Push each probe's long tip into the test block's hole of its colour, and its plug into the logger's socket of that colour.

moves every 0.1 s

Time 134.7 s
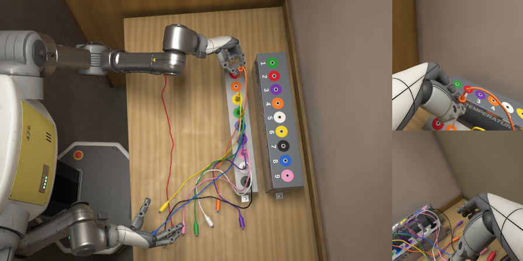C576 R474812265556551566576500435104t509490633i525612635m507613635r489613631e346815228 L532806377550571450429501429003t516463634i517438636m507452568r489454560e412817388

Lt504486496
L499498499t504486496
Lt504486495i502514495
Lt504486495
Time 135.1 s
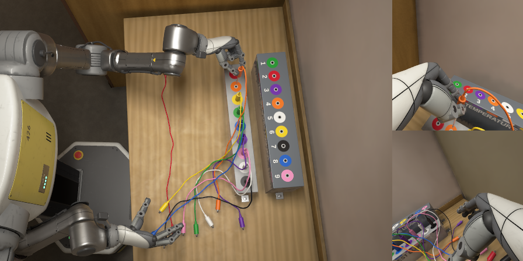C576 R474812265556551566576500435104t509490633i525612635m507613635r489613631e346815228 L532806377550571450429501429003t516463634i517437636m507452568r489454560e412817388

Lt504486495
Lt504486496
Lt504486496
L499506499500500499500t504486496
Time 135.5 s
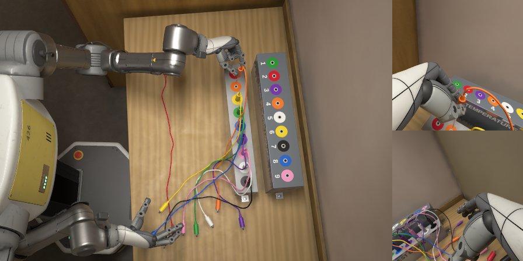C576 R474812265556551566576500435104t509490633i525612635m507613635r489613631e346815228 L532806377551570450429501429003t516463634i517438636m507452568r489454560e412817388

L498519499502501497500t504486496
L498525499t505486496
L498518499501500498500t505485495i503515495
L499509499t505485495
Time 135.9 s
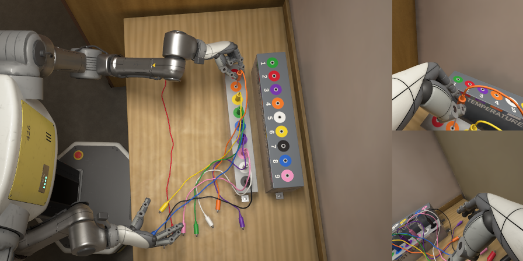C576 R474812265556551566576500435104t509490633i525612635m507613635r489613631e346815228 L532814377552570451429504430003t516463634i517437636m507452568r489454560e407819386

L499506499t505486496i502514496
L499504500t505486496
Lt505485495i502516494
Lt505483494i503519492
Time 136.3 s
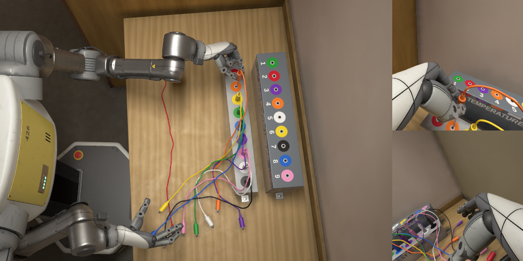C576 R474812265556551566576500435104t509490633i525612635m507613635r489613631e346815228 L531815377553569451429505430002t516463634i517437637m507452568r489454560e407819385

Lt506480493i504522491
Lt505477491i504524490
L499500499t506474489i505528488
L499494499t506473489i503530486
